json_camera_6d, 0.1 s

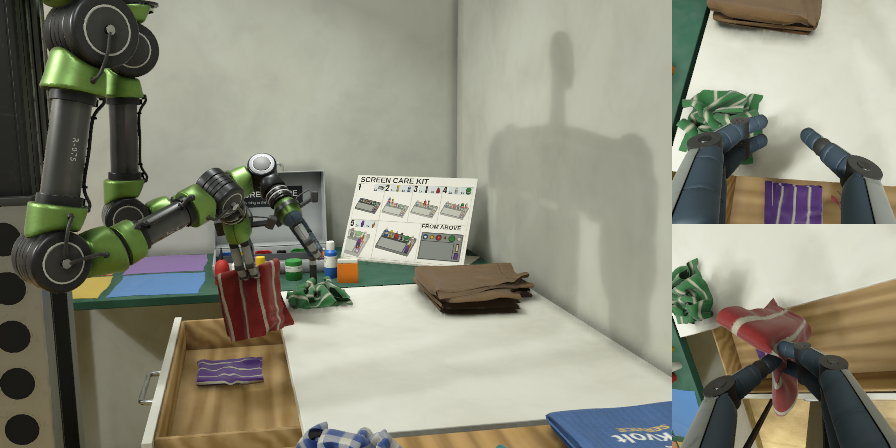R -184 105 1572, 18 88 43, 0 44 -90, 0, tips 0 -11 144, 12 1 146, -12 3 146. L -50 67 1776, 54 82 21, 14 16 -98, 35, tips 0 27 146, 12 -26 147, -12 -25 146. Base. Camera 1326, -2 -99 -17
{"right": {"position": [-0.184, 0.105, 1.572], "rotation": [0.983, -0.166, -0.081, 0.000, 0.438, -0.899], "gripper": 0.000, "thumb": [0.000, -0.011, 0.144], "index": [0.012, 0.001, 0.146], "middle": [-0.012, 0.003, 0.146]}, "left": {"position": [-0.050, 0.067, 1.776], "rotation": [0.831, -0.556, 0.026, 0.139, 0.161, -0.977], "gripper": 0.035, "thumb": [0.000, 0.027, 0.146], "index": [0.012, -0.026, 0.147], "middle": [-0.012, -0.025, 0.146]}, "base": [0.000, 0.000, 0.000]}

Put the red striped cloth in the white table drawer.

{"right": {"position": [-0.220, 0.123, 1.593], "rotation": [0.992, -0.101, -0.076, -0.018, 0.483, -0.876], "gripper": 0.000, "thumb": [0.000, 0.020, 0.125], "index": [0.012, -0.023, 0.131], "middle": [-0.012, -0.021, 0.132]}, "left": {"position": [-0.050, 0.067, 1.776], "rotation": [0.830, -0.557, 0.027, 0.139, 0.160, -0.977], "gripper": 0.036, "thumb": [0.000, 0.026, 0.146], "index": [0.012, -0.025, 0.146], "middle": [-0.012, -0.026, 0.146]}, "base": [0.000, 0.000, 0.000]}
